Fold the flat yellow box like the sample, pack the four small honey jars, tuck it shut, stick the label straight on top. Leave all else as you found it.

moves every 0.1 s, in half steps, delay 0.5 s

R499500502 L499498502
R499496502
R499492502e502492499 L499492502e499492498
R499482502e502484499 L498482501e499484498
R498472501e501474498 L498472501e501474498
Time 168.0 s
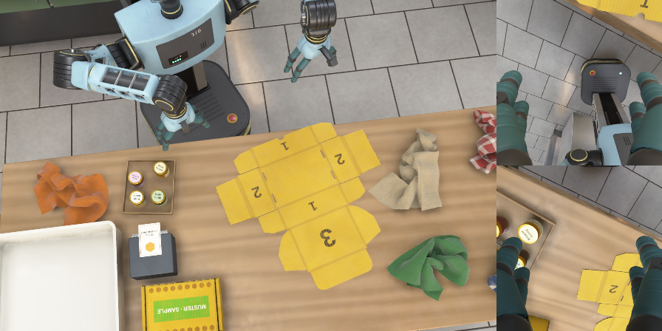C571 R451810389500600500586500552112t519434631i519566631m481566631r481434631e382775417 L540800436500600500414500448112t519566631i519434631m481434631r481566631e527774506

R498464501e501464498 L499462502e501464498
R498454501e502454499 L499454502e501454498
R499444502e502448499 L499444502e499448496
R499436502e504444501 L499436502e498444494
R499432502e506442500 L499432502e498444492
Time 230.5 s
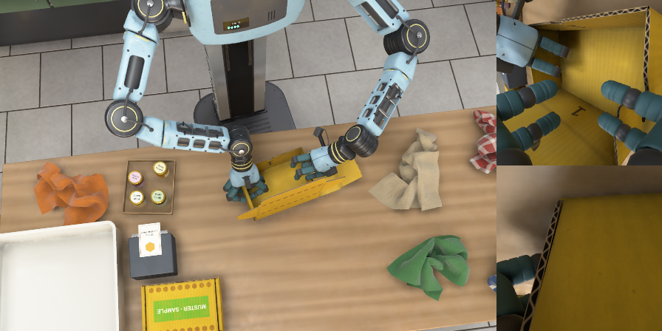C571 R495851352509588453596504527003t519487608i519506602m481508604r481488608e418774383 L530830365429568483565573523036t518526611i519474611m481474611r481527611e602781442

L487566498
L436546479
L445520483
L493506496
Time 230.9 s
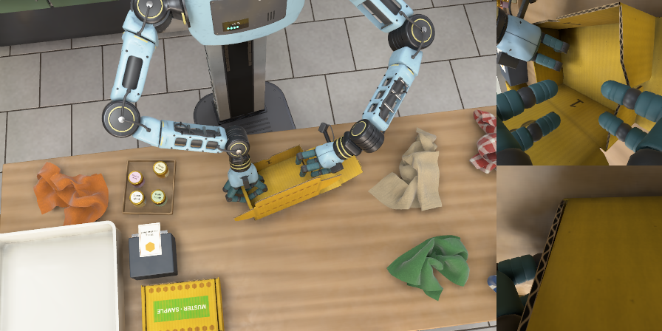C571 R494851351512587452596502529003t519488608i519507602m481508605r481488608e417774383 L538827367433572482569569522036t518526611i519474611m481474611r481528612e607777447

L556498515r500509506
L598490528502502501500r500510506
L610470535503502497500r500509506
Ri500497499m500492493 L604454534505502490500
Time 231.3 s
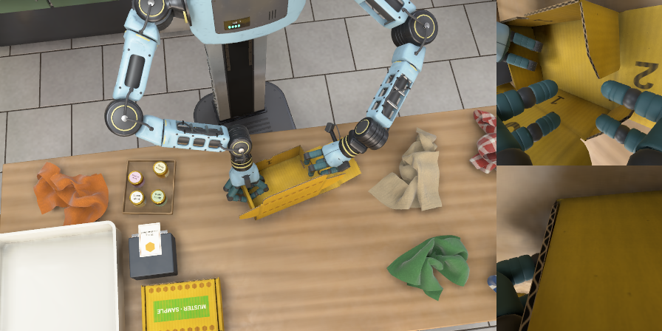C571 R495851352509587451596505527003t519486608i519506602m481508605r481488608e418775383 L537834367438576480572565522036t518526611i519474611m481474611r481523607e604779444

L601462533507502481500r500503500e533454536
L599484534509502474500r500498498e527458528
L597514532510502470500r500497497
L589542528510500470500
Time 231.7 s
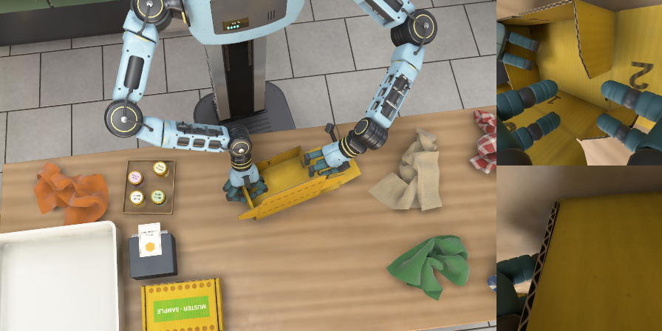C571 R494851351510587451596504528003t519486608i519506602m481508605r481488608e417774383 L546834369438576481573565522036t518526611i519474611m481474611r481527612e609777451

L566572520507500475500
L542588515506500484500
L519572507
L507542504
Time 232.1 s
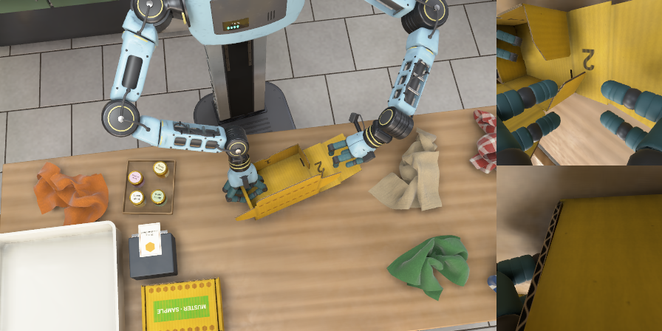C571 R494851351513587452596502529003t519487608i519506602m481508605r481489608e416774383 L562829374446583484579556524036t518526611i519474611m481474611r481528613e614770456

hold
hold
hold
hold
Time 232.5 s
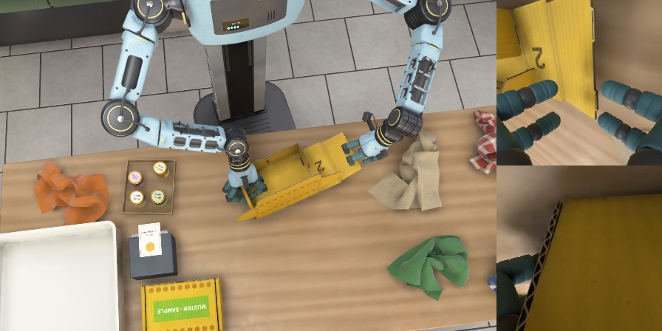C571 R494851351513587452596502530003t519487608i519506602m481508605r481489608e416774383 L573840378457589487586545526036t518526611i519474611m481474611r481527611e613772457

hold
hold
L499500498
hold
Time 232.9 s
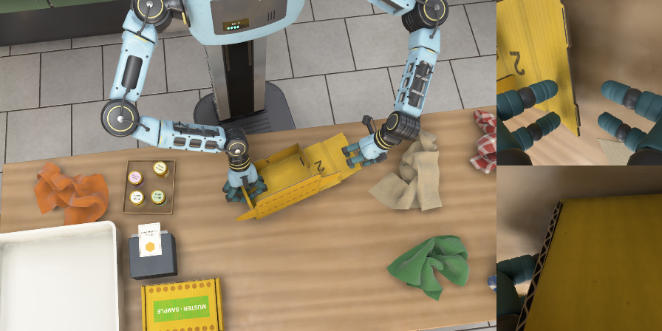C571 R494851351513587452595502530003t519487608i519507602m481508605r481489608e416774383 L574844378458590488586544526036t518526611i519474611m481474611r481527611e613773457

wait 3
R498498501t500504497i500498500m500495496r500507494
R498488501t500499500i500499500m500500499r500500499
R498486501t500498500i500502500m500502500r500498500
Rt500496500i500504500m500504500r500496500
Rt500494499i500510502m500509501r500492500
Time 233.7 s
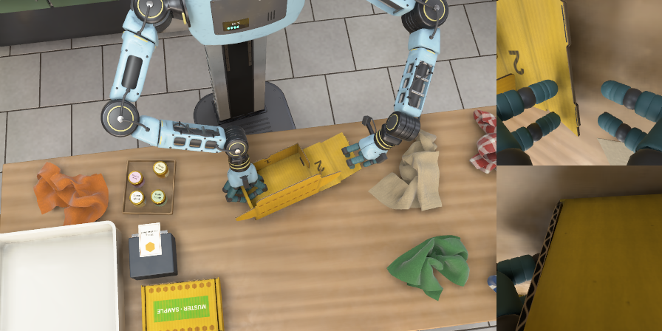C571 R494851351513587452595502530003t519487608i519507602m481508605r481489608e416774383 L574844378458590488586544526036t518526611i519474611m481474611r481527611e613773456

Rt500493500i500511504m500511503r500492500
Ri500509505m500508503r500495500
Rt500499501m500504503
Ri500503503
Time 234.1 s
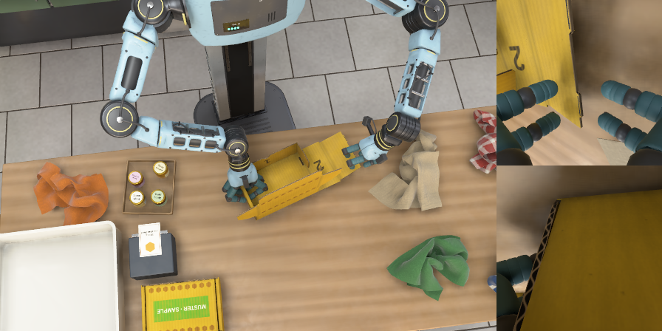C571 R494849351514586451596502529008t519484609i519508602m481511605r481486609e416774383 L574844377458590488586544526036t518526611i519474611m481474611r481527611e613773457

Ri500502502
R498498501500498500500t500501500
R498498494500482500500
R499500490500468500500
